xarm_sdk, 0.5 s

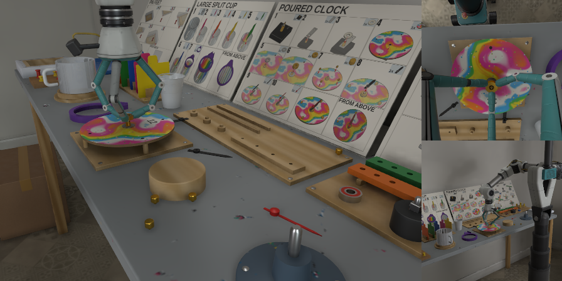R 420 120 28, 0 0 -100, 56 83 0, 19, tips 0 -16 167, 14 8 167, -14 8 167. Camera 178 -519 284, 53 75 -39, 82 -58 0
arm.set_servo_cartesian([420.1, 120.4, 28.4, 179.9, 0.1, 145.6])
arm.set_gripper_position(92)
arm.move_thumb(0.0, -15.6, 166.8)
arm.move_index(13.6, 7.8, 166.8)
arm.move_middle(-14.1, 8.2, 167.2)

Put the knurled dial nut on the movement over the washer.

arm.set_servo_cartesian([419.8, 120.9, 19.3, 179.8, 0.1, 145.6])
arm.set_gripper_position(19)
arm.move_thumb(0.0, -9.7, 164.3)
arm.move_index(5.8, 3.6, 162.8)
arm.move_middle(-4.9, 2.4, 162.2)
